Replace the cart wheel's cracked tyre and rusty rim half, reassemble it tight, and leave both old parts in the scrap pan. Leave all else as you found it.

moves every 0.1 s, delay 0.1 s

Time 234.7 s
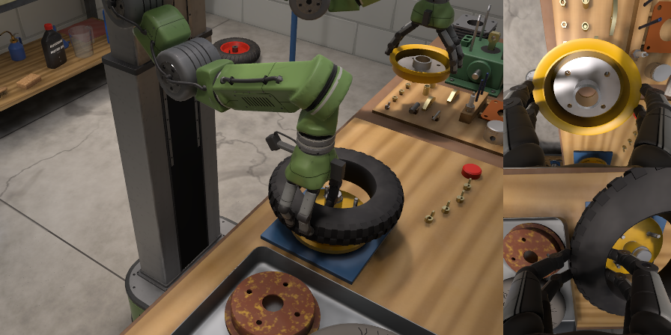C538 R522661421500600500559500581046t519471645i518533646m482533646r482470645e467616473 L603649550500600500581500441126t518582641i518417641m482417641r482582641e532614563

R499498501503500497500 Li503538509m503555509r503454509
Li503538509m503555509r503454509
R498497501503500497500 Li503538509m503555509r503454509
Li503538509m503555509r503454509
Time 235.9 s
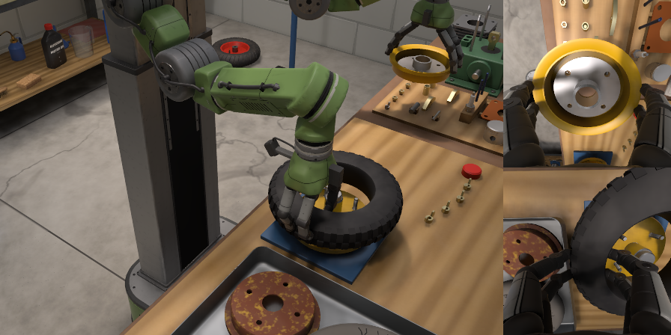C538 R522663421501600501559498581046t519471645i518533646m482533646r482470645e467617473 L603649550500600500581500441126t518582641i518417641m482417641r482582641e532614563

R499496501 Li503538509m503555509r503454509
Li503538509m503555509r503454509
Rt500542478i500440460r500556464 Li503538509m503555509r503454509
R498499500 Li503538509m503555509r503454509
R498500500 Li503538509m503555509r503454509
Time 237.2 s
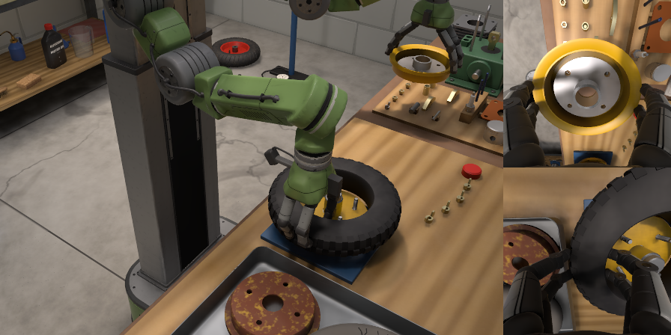C538 R521668421501600502559497581046t519471645i518533646m482533646r482470645e467618473 L603649550500600500581500441126t518582641i518417641m482417641r482582641e532614563

R499502501 Li502538509m503555509r503454509
R499503501 Li502538509m503555509r503454509
R499504501 Li502538509m503555509r503454509
R499503500 Li502538509m503555509r503454509
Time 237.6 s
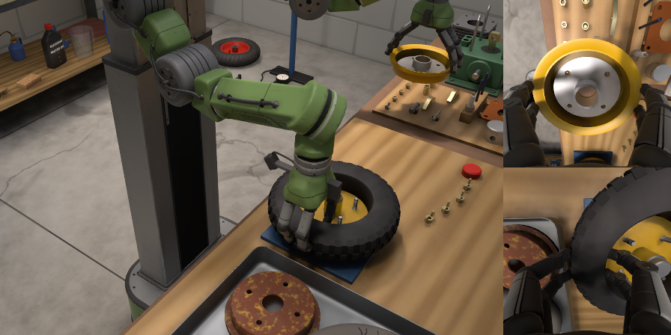C538 R522670421501600502559497581046t519471645i518533646m482533646r482470645e466619473 L603649550500600500581500441126t518582641i518417641m482417641r482582641e532614563

R498503501 Li502538509m502555509r503454509
R498503501 Li502538509m502555509r503454509
R499501501 Li502538509m502555509r502454509
Li502538509m502555509r502454509
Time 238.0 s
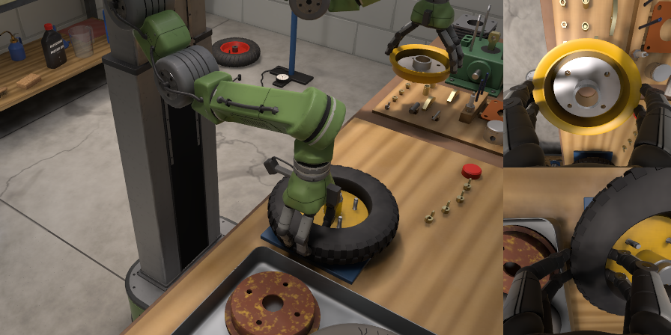C538 R521672421501600502559497581046t519471645i518533646m482533646r482470645e466620474 L603649550500600500581500441126t518582641i518417641m482417641r482582641e532614563

Li502538509m502555509r502454509
Li502538509m502555509r502454509
Li502538509m502555509r502454509
R499500500500500500500t500523493i500463487m500464487r500533488 Li502538509m502555509r502454509
Rt500501500i500499500m500499500r500501500 Li502538509m502555509r502454509
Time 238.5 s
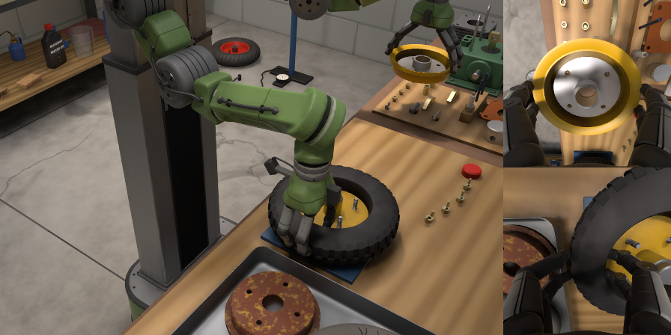C538 R522672421501600502559498581046t519471645i518533646m482533646r482470645e466620474 L603649550500600500581500441126t518582641i518417641m482417641r482582641e532614563

R498499500501500499500t500499500i500501500m500501500r500499500 Li502538509m502555509r502454509
Rt500499500i500501500m500501500r500499500 Li502538509m502555509r502454509
R498493500t500499500i500501500m500501500r500499500 L495497494i502538509m502555509r502454509
R498482501t500498500i500501500m500501500r500498500 L489497485i502538509m502555509r502454509
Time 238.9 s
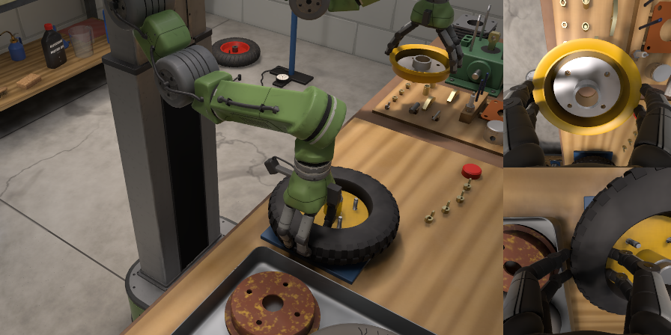C538 R522672421501600501559498581052t519468646i518536647m482536647r482468646e466620474 L603649550500600500581500441126t518582641i518417641m482417641r482582641e532614563

R498467500t500491501i500507500m500507500r500491501e501496498 L482498473i502538509m502555509r502455509e487494496
R497455500t500489501i500510500m500510500r500489501e503499496 L476498463i502538509m502555509r502455509e483489495
R490452491i500507500m500507500e506500494 L471498455i502538509m502555509r502455509e482486495
R478458477t500495500r500495500 L469498451i502538509m502555509r502454509
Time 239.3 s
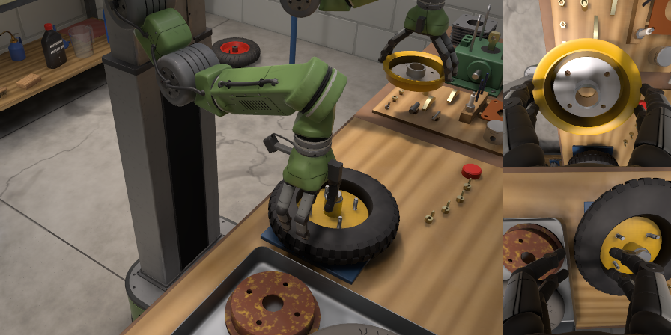C538 R521658421502600501559498581068t519459647i518543647m482543647r482460647e467619473 L596649538500600501581500441126t518582641i518417641m482417641r482582641e527612562

R467471463 L468498449i502538509m502555509r502454509
R457486456500500501500 L468498448i502538509m502555509r502455509
R453496452499500501500r500499500 L468498448i502538509m502555509r502455509
R453499452 L469498449i502538509m502555509r502455509
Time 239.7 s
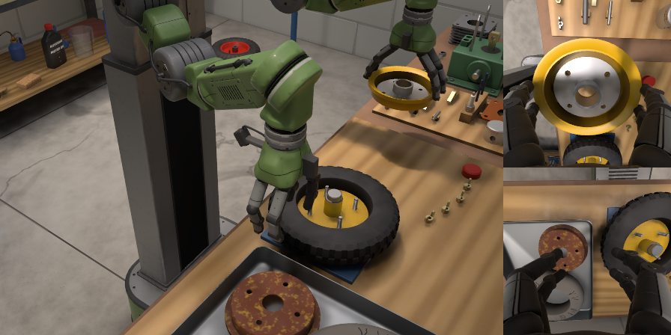C538 R507648406502600502559497581072t519456647i518544647m482544647r482457647e467613466 L583650517500600501581500441126t518582641i518417641m482417641r482582641e522609560

R456499454498500501500 L469498449i502538509m502555509r502455509
R460499459498500502500 L469498449i502538509m502555509r502455509
R466499467 L468498449i502538509m502555509r502455509
R475499475 L468498450i502538509m502555509r502455509
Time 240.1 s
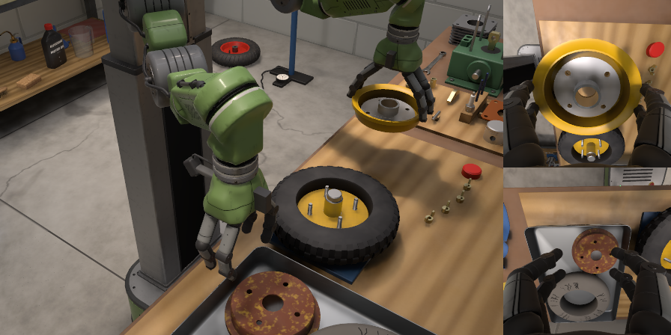C538 R490648388501600501559499581072t519456647i518544647m482544647r482456647e464611457 L570650496500600501581500441126t518582641i518417641m482417641r482582641e522607554

R484499485 L469498450i502538509m502555509r502455509
L470498450i502538509m502555509r502455509
R498499500 L469498450i502538509m502555509r502455509
L469497450i502538509m502555509r502455509
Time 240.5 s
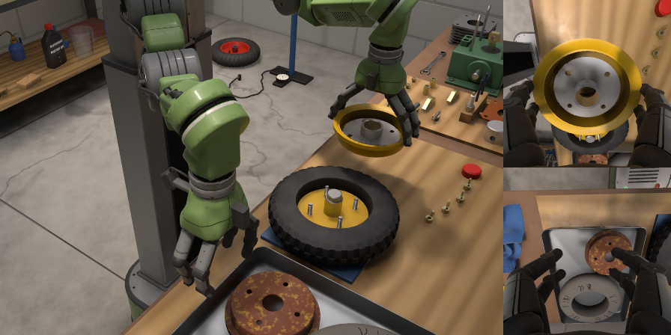C538 R484648382500600501559499581072t519456647i518544647m482544647r482456647e463610452 L557651475500600501581501441126t518582641i518417641m482417641r482582641e523605544

L469498450i502538509m502555509r502455509
L469499450i502538509m502555509r502455509
Re501501499 L471501453i502538509m502555509r502455509e497487464
L474503457i502538509m502555509r502455509e496488466
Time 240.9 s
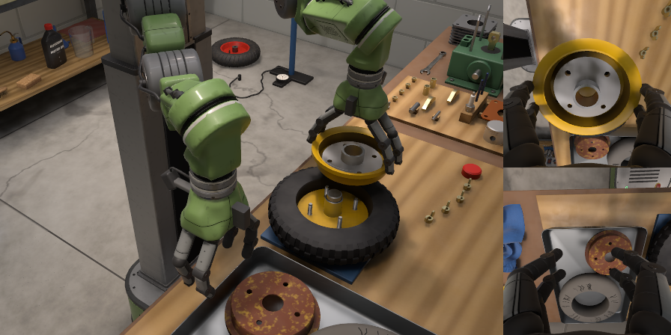C538 R484648382500600500559500581072t519456647i518544647m482544647r482456647e463610452 L544651454500600501581501441126t518582641i518417641m482417641r482582641e522601529

Re498479507 L479504466t498467508i502538509m502555509r502455509e497490471
Re498478507 L485503476i502538509m502555509r502455509
Re498477507 L492500486i502538509m502555509r502455509
Re498477507 Li502538509m502555509r502455509
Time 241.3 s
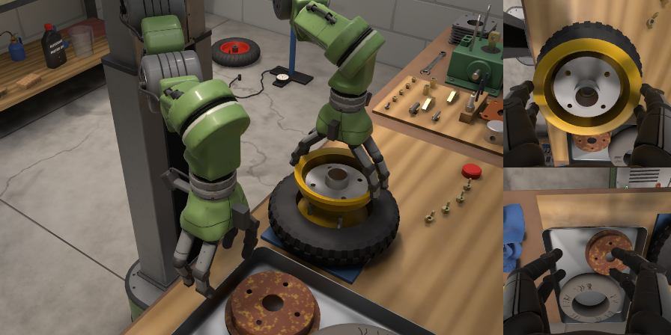C538 R484648382500600500559500581072t519456647i518544647m482544647r482456647e463611452 L536654441500600501581501441126t518582641i518417641m482417641r482582641e521597517

Re498477507 Li502538509m502555509r502455509
Li502538509m502555509r502455509
Li502538509m502555509r502455509
Re498478507 Li502538509m502555509r502455509
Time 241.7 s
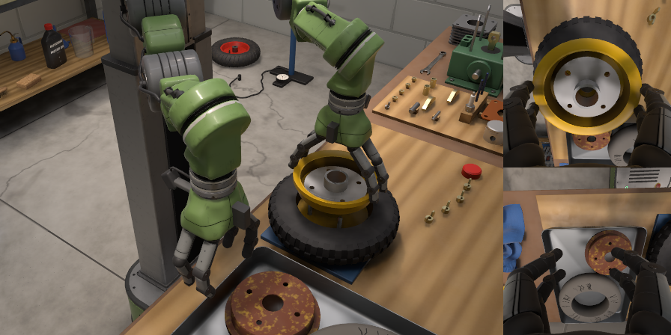C538 R484648382500600500559500581072t519456647i518544647m482544647r482456647e463611452 L536654440500600500581500441126t518582641i518417641m482417641r482582641e521597516

Re498478507 Li502538509m502555509r502455509
Re498478507 Li502538509m502555509r502455509
Re498478507 Li502538509m502555509r502455509
Re498478507 Li502538509m502555509r502455509
Re498478507 Li502538509m502555509r502455509
R500497503 L500497503i502538509m502555509r502455509
Li502538509m502555509r502455509
Li502538509m502555509r502455509
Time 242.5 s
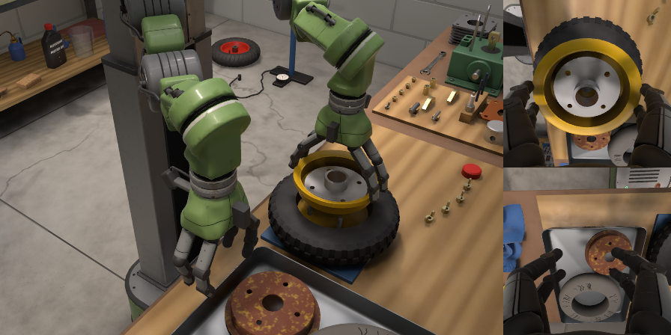C538 R484648382500600500559500581072t519456647i518544647m482544647r482456647e463610452 L536654441500600500581500441126t518582641i518417641m482417641r482582641e521597516

R500499502 Li502538509m502555509r502455509
Li502538509m502555509r502455509
Li502537509m502555509r502455509
L500499502i502537509m502555509r502455509
L500502502i502538509m502555509r502455509
L500504502i502538509m502555509r502455509
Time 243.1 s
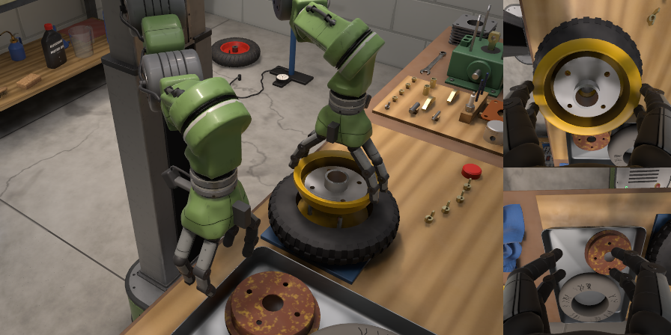C538 R484648382500600501559500581072t519456647i518544647m482544647r482456647e463610452 L536655441500600500581500441126t518582641i518417641m482417641r482582641e521597516

L499503501i502538509m502555509r502455509
L499502501i502538509m502555509r502455509
L499503501i502538509m502555509r502455509
L500503502i502538509m502555509r502455509
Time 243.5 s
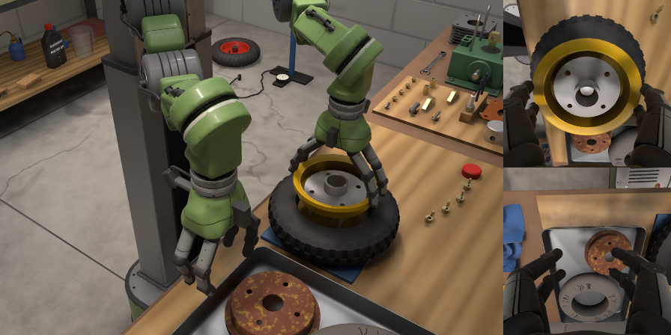C538 R484648382500600501559500581072t519456647i518544647m482544647r482456647e463610452 L536657441500600500581500441126t518582641i518417641m482417641r482582641e521598516

L500503502i502538509m502555509r502455509
L500503502i502538509m502555509r502455509
L499503502i502538509m502555509r502455509
L500503502i502537509m502555509r502455509
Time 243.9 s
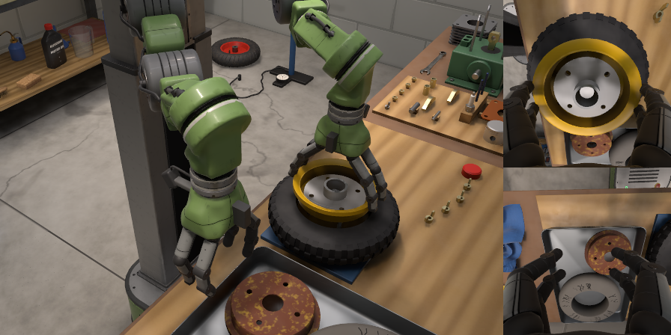C538 R484648382500600501559500581072t519456647i518544647m482544647r482456647e463610452 L536660441500600500581500441126t518582641i518417641m482417641r482582641e521599517

L500503502i502537509m502555509r502455509
L500503502i502537509m502555509r502455509
L500503502i502537509m502556509r502455509
L500503502i502537509m502556509r502455509
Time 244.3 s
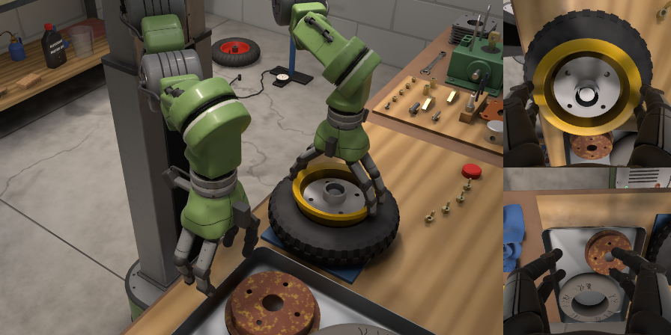C538 R484648382500600501559500581072t519456647i518544647m482544647r482456647e463610452 L536662441500600500581500441126t518582641i518417641m482417641r482582641e521600517

L500503502i502537509m502556509r502455509
L500504502i502537509m502555509r502455509
L499504502i502537510m502555509r502455510
L499504502i502537509m502555509r502455509
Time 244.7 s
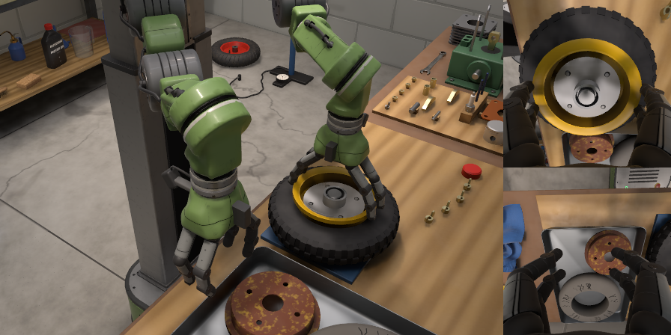C538 R484648382500600501559500581072t519456647i518544647m482544647r482456647e463610452 L536665441500600500581501441126t518582641i518417641m482417641r482582641e521601517

L499503502i502537510m502555509r502455510
L500503502i502537510m502555509r502455510
L500503502i502537510m502555509r502455510
L500502502i502537509m502556509r502455509
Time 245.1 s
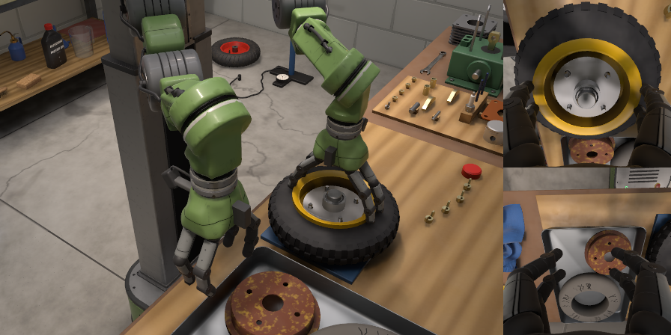C538 R484648382500600501559500581072t519456647i518544647m482544647r482456647e463610452 L536667440500600500581500441126t518582641i518417641m482417641r482582641e521602516

Li502537509m502556509r502455509
Li502537509m502556509r502455509
Li502537509m502556509r502455509
Lt499469508i502536509m502553509r502457509
L499500502t499486505i501517506m501525508r501480507
L499499502t500501500i500499500m500499500r500501500
Lt500501499i500499499m500499499r500501499
L500497502t500501499i500498499m500498499r500501499
L500493502t500501499i500498499m500498499r500501499
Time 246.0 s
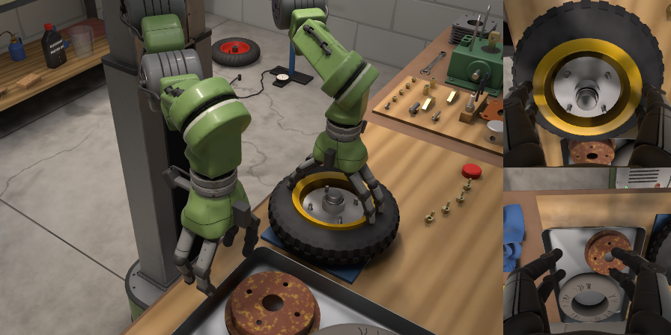C538 R484648382500600500559500581072t519456647i518544647m482544647r482456647e463610452 L536668441500600500581500441126t518585640i518415640m482415640r482585640e521602516

L500486502t500503498i500497498m500497498r500503498
L499480502t500508494i500492495m500493495r500508495
L499475501t500506495i500494495m500496496r500506495
L500480501t500504497i500497497r500503497
